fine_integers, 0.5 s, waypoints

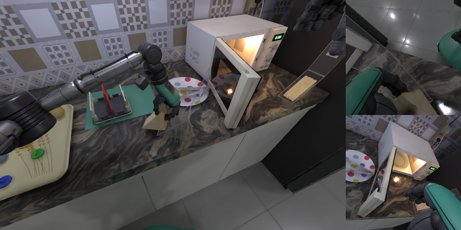R 428 -204 396, 0 0 -100, 100 0 0, 96, tips 15 -12 123, 21 106 124, 4 106 125, -13 107 122, -28 104 102. L 472 110 100, 0 36 -93, 4 93 36, 22, tips 15 -29 124, 23 -66 125, 7 -66 125, -10 -42 58, -22 -41 52. Base. Head 8 43. Camera 106 12 485, 69 11 -72, 15 -99 -1
42795,-20408,39618,-22209,-22202,-88,9600,1493,-1203,12307,2112,10564,12424,394,10632,12533,-1256,10668,12163,-2816,10435,10223,47208,11000,9976,-613,-30827,-5818,2213,1509,-2856,12372,2334,-6582,12497,657,-6556,12481,-1003,-4174,5761,-2165,-4095,5216,0,0,0,1476,7475

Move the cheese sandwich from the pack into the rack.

42778,-20397,39622,-22210,-22203,-88,9600,1492,-1200,12307,2112,10562,12425,393,10631,12533,-1256,10666,12164,-2816,10434,10224,46392,15148,22442,6250,-29401,-5490,739,1531,-3454,12211,2290,-6210,12405,640,-6340,12386,-1061,-4170,5766,-2129,-4087,5235,0,0,0,1482,7470
